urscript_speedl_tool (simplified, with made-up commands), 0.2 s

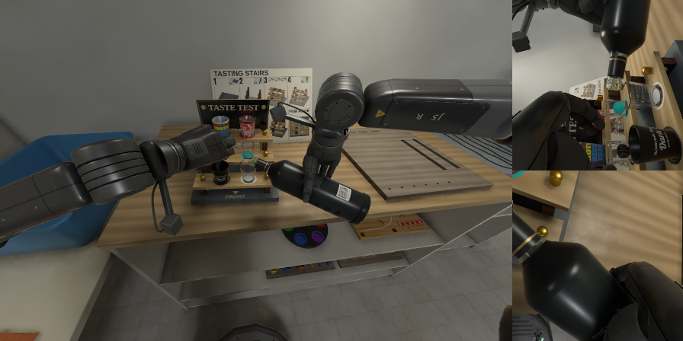R 132 321 281, -12 88 -47, 32 48 82, 58, tips 15 11 124, 21 84 125, 4 85 125, -12 88 121, -28 99 105. L -100 259 345, -11 62 77, -91 26 -34, 44, tips 15 -17 124, 24 -77 125, 6 -77 125, -10 -40 66, -22 -40 59. Base. Head -9 34. Camera 419, 1 67 74, 100 -2 0

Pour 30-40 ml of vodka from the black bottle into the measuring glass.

right: speedl(in_tool([-0.002, -0.002, -0.004, 0.00, -0.02, 0.01]), a=5)
right: rq_move(139)
right: set_thumb([0.000, 0.000, 0.000])
right: set_index([0.000, 0.000, 0.000])
right: set_middle([0.000, 0.000, 0.000])
right: set_ring([0.000, 0.000, 0.000])
right: set_little([0.000, 0.000, 0.000])
left: speedl(in_tool([0.000, 0.000, 0.000, 0.00, 0.00, 0.00]), a=5)
left: rq_move(136)
left: set_thumb([0.000, 0.000, 0.000])
left: set_index([0.000, 0.000, 0.000])
left: set_middle([0.000, 0.000, 0.000])
left: set_ring([0.000, 0.000, 0.000])
left: set_little([0.000, 0.000, 0.000])
set_base([0.000, 0.000, 0.00])
set_head([0.00, 0.00])
